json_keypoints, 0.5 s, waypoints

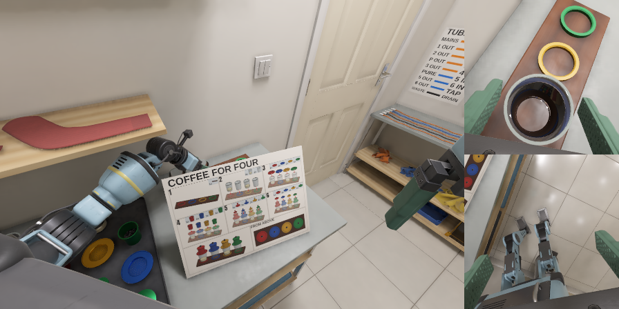R 300 -198 414, 0 0 -100, -14 -99 0, 110. L 644 285 99, 58 -33 -75, -51 -86 -1, 82. Base. Head 15 40. Camera 133 22 622, 74 20 -64, 26 -97 0
{"right": {"points": [299.5, -197.4, 533.7, 308.9, -133.3, 413.6, 290.5, -262.0, 413.8]}, "left": {"points": [574.8, 324.9, 188.7, 618.2, 241.3, 98.6, 669.9, 329.2, 99.6]}, "base": [0.0, 0.0, 0.000], "head": [0.262, 0.698]}

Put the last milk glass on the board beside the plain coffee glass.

{"right": {"points": [299.3, -197.5, 533.8, 308.8, -133.3, 413.7, 290.4, -262.0, 413.9]}, "left": {"points": [528.0, 354.7, 209.8, 581.9, 268.4, 124.2, 629.0, 372.9, 125.3]}, "base": [0.1, -0.1, 0.000], "head": [0.259, 0.698]}
